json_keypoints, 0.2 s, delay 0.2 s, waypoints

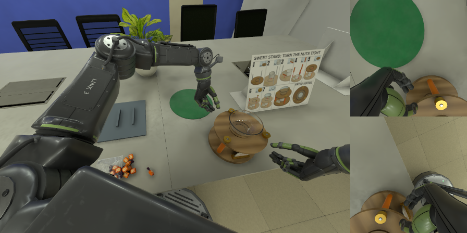R 368 -244 124, 44 72 -53, -29 -45 -84, 28, tips 15 25 124, 24 69 125, 7 68 125, -10 40 66, -21 39 60. L 509 -16 121, -46 -72 -52, -28 -44 85, 28, tips 15 -25 124, 24 -68 126, 7 -68 125, -10 -40 66, -21 -39 60. Base. Head 20 50. Camera 94 24 512, 60 22 -77, 34 -94 0
{"right": {"points": [314.7, -330.1, 187.8, 374.9, -232.9, 144.1, 361.0, -254.7, 103.2], "thumb": [15.2, 25.2, 124.1], "index": [23.5, 68.7, 125.0], "middle": [6.7, 68.4, 125.1], "ring": [-9.7, 40.1, 66.4], "little": [-20.8, 38.7, 59.7]}, "left": {"points": [563.7, 70.5, 183.7, 501.8, -26.4, 141.8, 515.3, -5.3, 100.8], "thumb": [14.9, -24.9, 124.4], "index": [23.5, -67.8, 125.6], "middle": [6.5, -68.0, 125.1], "ring": [-9.7, -40.2, 66.0], "little": [-21.2, -39.3, 59.6]}, "base": [0.0, 0.0, 0.000], "head": [0.351, 0.879]}

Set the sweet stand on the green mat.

{"right": {"points": [312.5, -323.1, 182.5, 373.5, -226.7, 138.4, 360.1, -247.8, 98.7], "thumb": [15.2, 28.2, 123.6], "middle": [6.3, 67.0, 124.6], "ring": [-9.7, 40.0, 66.8], "little": [-21.3, 38.6, 59.7]}, "left": {"points": [560.2, 61.0, 178.5, 497.8, -34.9, 135.5, 511.0, -14.6, 96.1], "thumb": [14.8, -25.0, 124.4], "index": [23.7, -67.7, 125.2], "middle": [6.5, -67.0, 125.1], "ring": [-9.7, -40.2, 66.7], "little": [-21.5, -38.8, 60.1]}, "base": [-0.1, -0.3, 0.000], "head": [0.351, 0.873]}
